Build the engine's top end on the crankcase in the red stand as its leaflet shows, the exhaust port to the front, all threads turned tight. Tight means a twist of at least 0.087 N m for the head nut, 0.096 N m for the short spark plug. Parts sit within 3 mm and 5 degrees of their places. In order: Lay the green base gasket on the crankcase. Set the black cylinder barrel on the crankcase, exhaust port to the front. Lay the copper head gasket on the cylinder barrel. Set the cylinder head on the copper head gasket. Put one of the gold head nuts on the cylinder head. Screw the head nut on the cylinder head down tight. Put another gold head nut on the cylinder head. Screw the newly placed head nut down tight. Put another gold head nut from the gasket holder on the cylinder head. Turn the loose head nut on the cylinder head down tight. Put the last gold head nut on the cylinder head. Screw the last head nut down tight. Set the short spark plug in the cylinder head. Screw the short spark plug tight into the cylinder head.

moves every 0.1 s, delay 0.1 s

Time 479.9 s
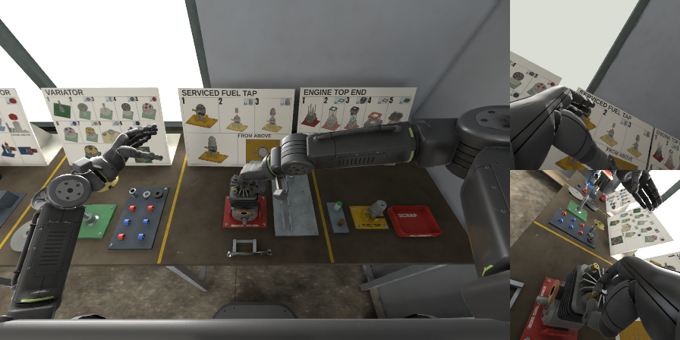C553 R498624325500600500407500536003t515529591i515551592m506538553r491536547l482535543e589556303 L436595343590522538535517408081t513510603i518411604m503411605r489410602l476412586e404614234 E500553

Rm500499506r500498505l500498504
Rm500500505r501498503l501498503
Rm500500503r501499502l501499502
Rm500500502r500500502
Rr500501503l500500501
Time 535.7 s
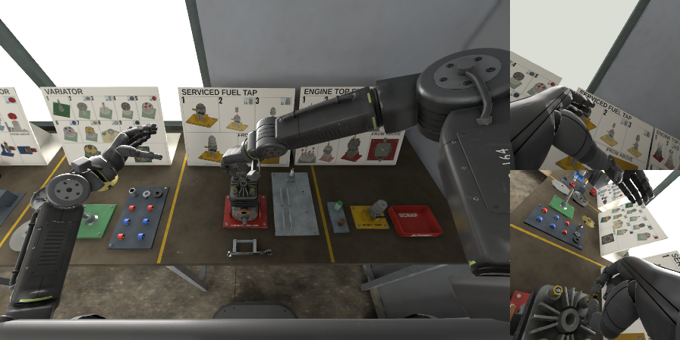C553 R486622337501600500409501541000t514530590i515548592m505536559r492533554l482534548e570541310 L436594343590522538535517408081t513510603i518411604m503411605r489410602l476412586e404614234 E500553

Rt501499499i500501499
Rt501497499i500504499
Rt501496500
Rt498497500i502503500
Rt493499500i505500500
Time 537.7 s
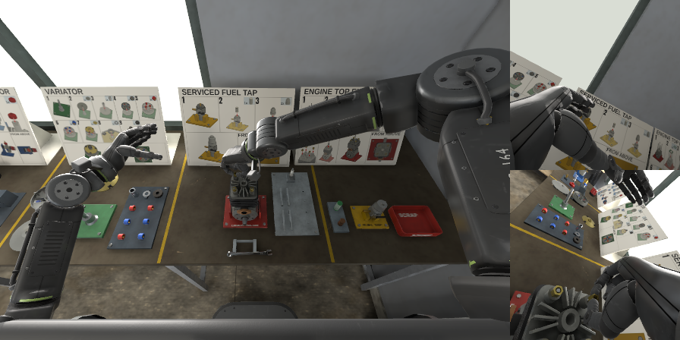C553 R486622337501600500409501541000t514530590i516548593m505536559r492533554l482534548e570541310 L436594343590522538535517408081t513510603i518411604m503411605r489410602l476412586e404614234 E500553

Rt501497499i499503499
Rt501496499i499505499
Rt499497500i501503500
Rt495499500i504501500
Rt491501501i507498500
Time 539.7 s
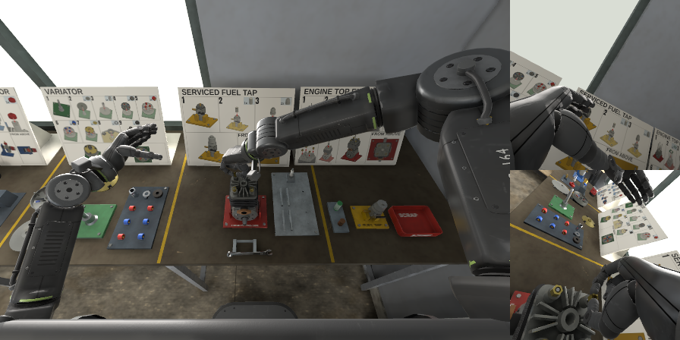C553 R486622337501600500409501541000t514530590i518548592m505536559r492533554l482534548e570541310 L436594343590522538535517408081t513510603i518411604m503411605r489410602l476412586e404614233 E500553

Rt502496500i497505500
Rt501496500i498504500
Rt497498500i502502500
Rt492500500i506499500
Rt490502500i509497500
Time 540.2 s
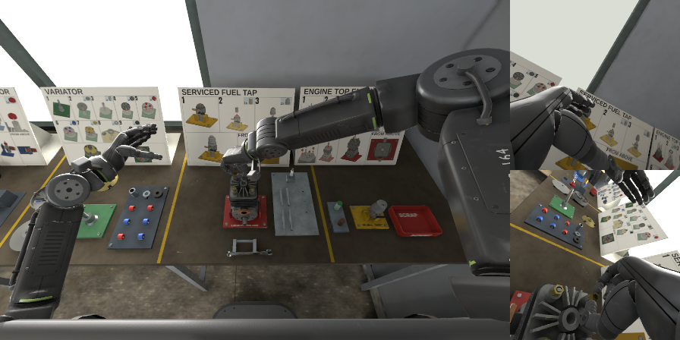C553 R486622337501600500409501541005t515526590i516552592m505536559r492533554l482534548e569541310 L436594343590522538535517408081t513510603i518411604m503411605r489410602l476412586e404614234 E500553

Rt492503500i506496500
Rt498505500i502495499
Rt504507498i497493497
Rt507509497i495491496
Rt507506498
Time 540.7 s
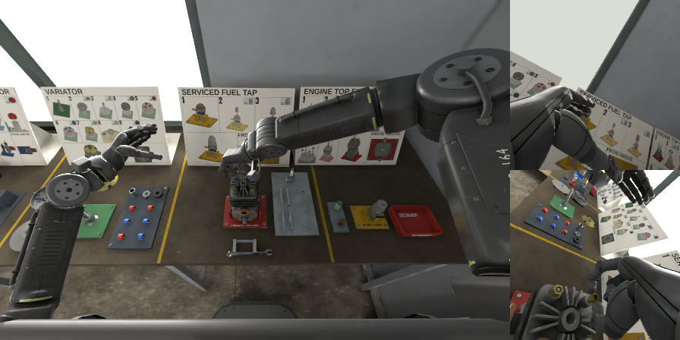C553 R486622337501600500409501541000t507531590i523546591m505536559r492533554l482534548e569541310 L436594343590522538535517408081t513510603i518411604m503411605r489410602l476412586e404614234 E500553

Ri496494497
hold
Rt507506497i495494496
Rt507506496
hold
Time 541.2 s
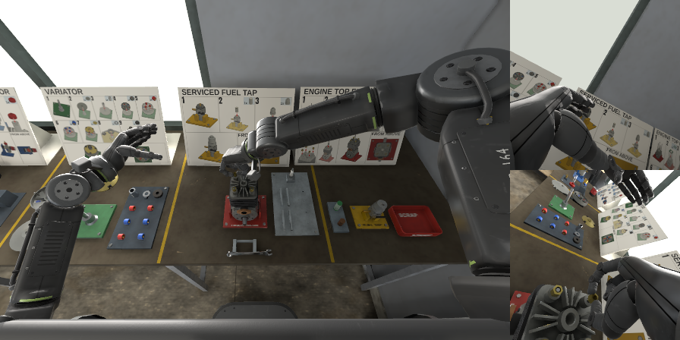C553 R486622337501600500409501541000t509531591i521547592m505536559r492533554l482534548e569541310 L436594343590522538535517408081t513510603i518411604m503411605r489410602l476412586e404614234 E500553

Rt506508495
hold
hold
Rt501499499i497501499
Rt501497499i497504499
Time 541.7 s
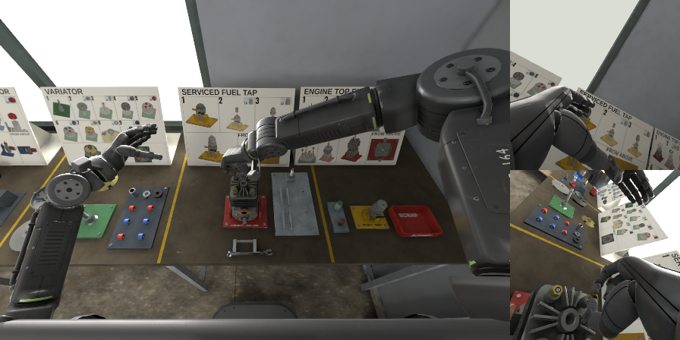C553 R486622337501600500409500541000t515530590i518548592m505536559r492533554l482534548e570541310 L436594343590522538535517408081t513510603i518411604m503411605r489410602l476412586e404614234 E500553

Rt502496499i498505499
Rt499497500i501503500
R501500499t494499500i505501500
Rt490501500i508498500
Rt491503500i508496500
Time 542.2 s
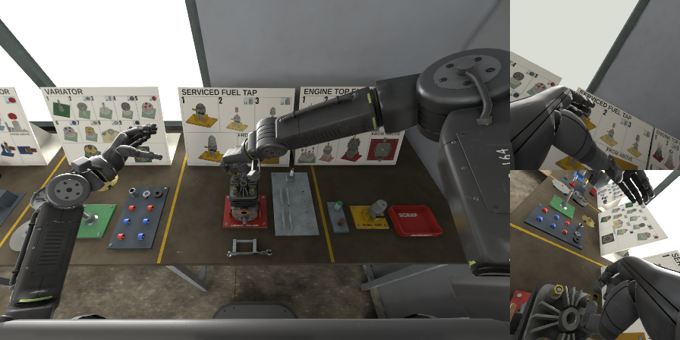C553 R486622337501600500409501541006t514526589i517553592m505536559r492533554l482534548e569541310 L436594343590522538535517408081t513510603i518411604m503411605r489410602l476412586e404614234 E500553

Rt496504500i504495500
Rt502507499i499493498
Rt506509498i495491497
Rt507509498i495491496
Rt507505499i496494497
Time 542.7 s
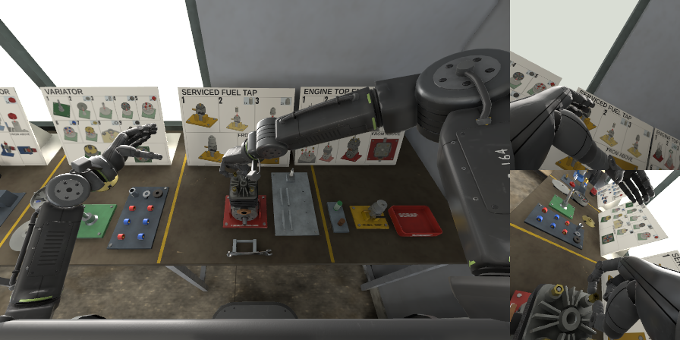C553 R486623337501600500409501541000t507532589i522545591m505536559r492533554l482534548e569541310 L436594343590522538535517408081t513510603i518411604m503411605r489410602l476412586e404614234 E500553

Rt507505498
Rt507505497i495494496
Rt507506496
hold
Rt506507495i498493495
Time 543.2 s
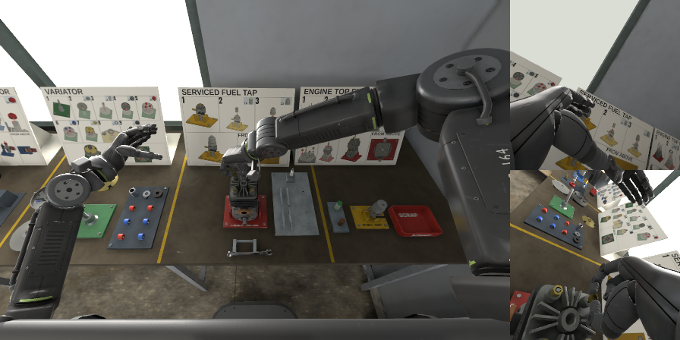C553 R486622337501600500409501541000t512530590i519547592m505536559r492533554l482534548e570541310 L436594343590522538535517408081t513510603i518411604m503411605r489410602l476412586e404614234 E500553

Rt505508496
hold
Ri500492496
Rt501497500i499502500
Rt501496500i499504500
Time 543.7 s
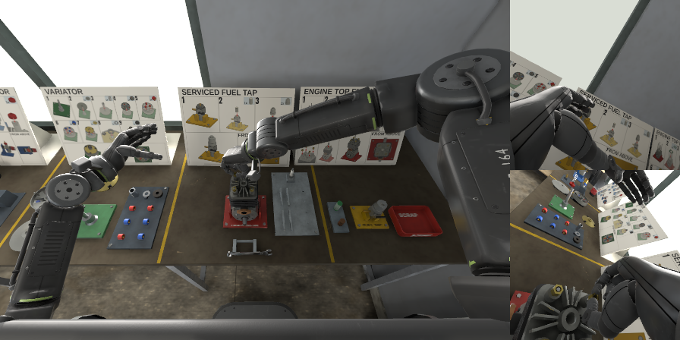C553 R486622337501600500409501541000t515530590i516548592m505536559r492533554l482534548e570541310 L436594343590522538535517408081t513510603i518411604m503411605r489410602l476412586e404614234 E500553

Rt500496500
Rt496498500i503502500
Rt492500500i507499500
Rt490502500i509497500
Rt493504500i505496500
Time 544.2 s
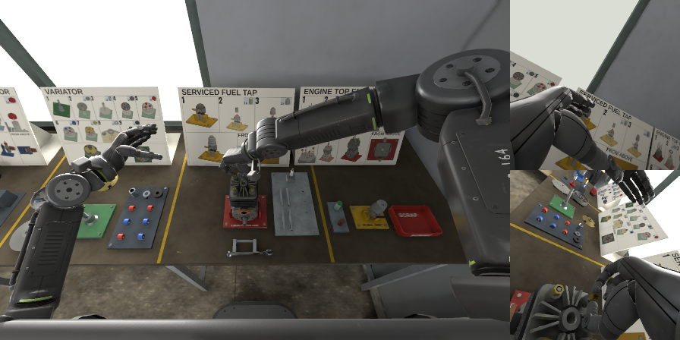C553 R486623337501600500409501541005t512526590i518552592m505536559r492533554l482534548e569541310 L436594343590522538535517408081t513510603i518411604m503411605r489410602l476412586e404614234 E500553

Rt499506499i501494498
Rt505508498i496492497
Rt507509497i495491496
Rt507505498
hold
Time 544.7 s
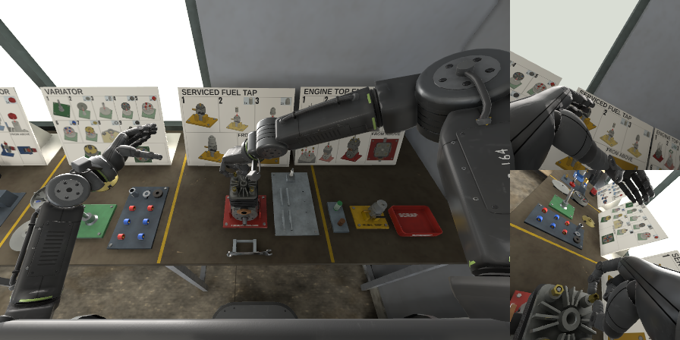C553 R486622337501600500409501541000t507532589i522545591m505536559r492533554l482534548e569541310 L436594343590522538535517408081t513510603i518411604m503411605r489410602l476412586e404614234 E500553

hold
Rt507506497i495494496
hold
Rt508507496
Ri498493495
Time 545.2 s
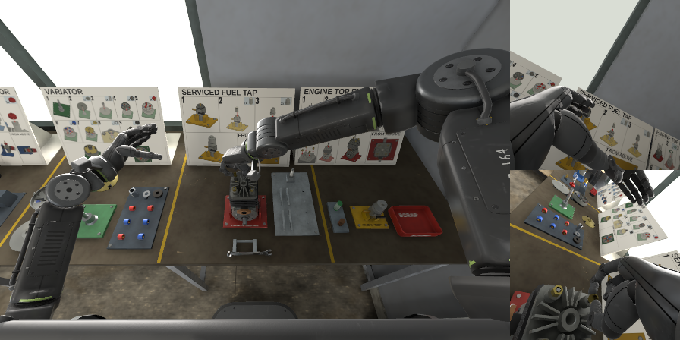C553 R486622337501600500409501541000t511531590i519547592m505536559r492533554l482534548e570541310 L436594343590522538535517408081t513510603i518411604m503411605r489410602l476412586e404614234 E500553

hold
Rt504508496
Rt502498500i499500500
Rt502496500i499503500
Rt501496499i499504499
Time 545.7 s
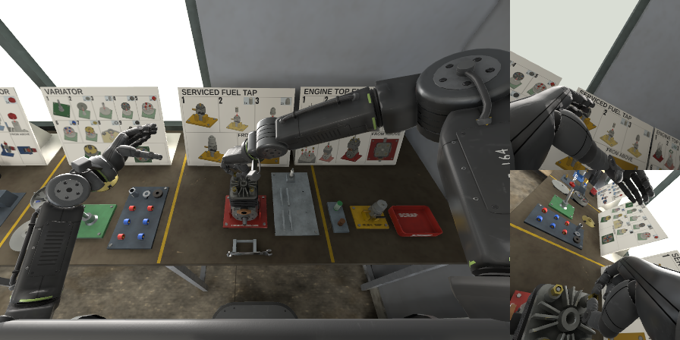C553 R486622337501600500409501541001t515529590i516549592m505536559r492533554l482534548e570541310 L436594343590522538535517408081t513510603i518411604m503411605r489410602l476412586e404614234 E500553

Rt497497499i501503499
Rt493499500i506501500
Rt490502500i508498500
Rt491503500i507496500
Rt496505500i502495500
